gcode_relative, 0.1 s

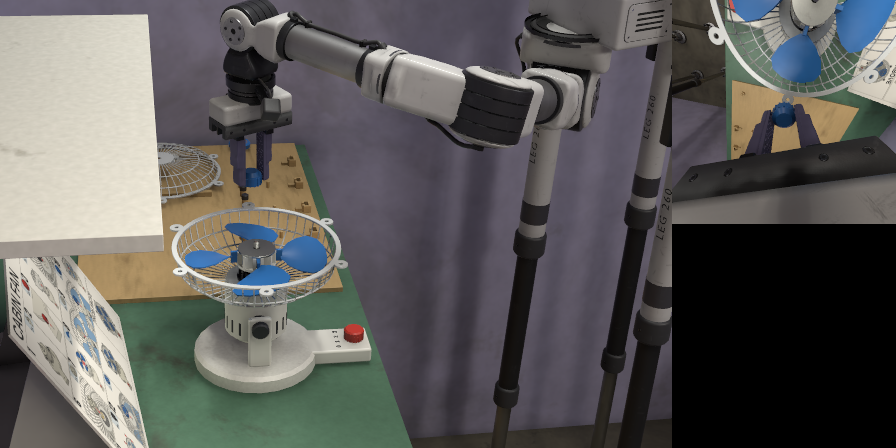R 701 -123 236, -1 0 -100, 100 10 -1, 29. Base. Camera 1358 1205 930, -46 -76 -46, -87 50 4

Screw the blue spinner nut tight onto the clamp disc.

G91 G1 X10.5 Y23.9 Z0.5 A0.2 B0.0 C3.0 S17.6
